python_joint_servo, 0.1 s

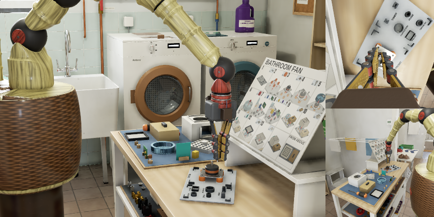R joints 58 45 28 62 1 45 48, 409 -600 104, 0 1 -100, -96 27 0, 8. Torso joints 396. Base. Camera -640 -1631 616, 60 76 -24, 78 -62 0
arm.servo_j([1.011, 0.791, 0.482, 1.088, 0.010, 0.783, 0.829])
arm.gripper.move(0.008)
torso.move(0.396)
base.move(0.000, 0.000, 0.000)

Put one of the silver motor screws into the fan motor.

arm.servo_j([1.014, 0.845, 0.482, 1.051, 0.003, 0.751, 0.830])
arm.gripper.move(0.007)
